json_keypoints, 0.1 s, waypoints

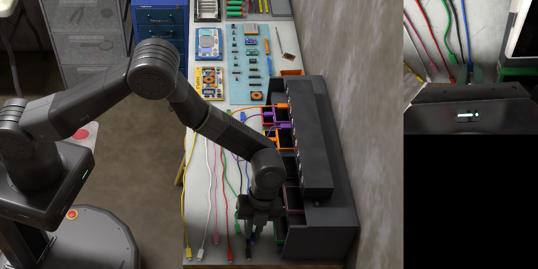R 687 27 18, -3 -25 -97, 94 32 -11, 12. Camera 757 -610 1158, -21 62 -76, 95 32 0
{"arm": {"points": [690.7, 56.5, 133.8, 672.1, 21.6, 19.4, 702.5, 31.8, 15.9]}}

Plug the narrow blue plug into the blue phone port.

{"arm": {"points": [672.9, 71.1, 164.1, 660.0, 38.1, 48.9, 679.1, 44.5, 46.8]}}
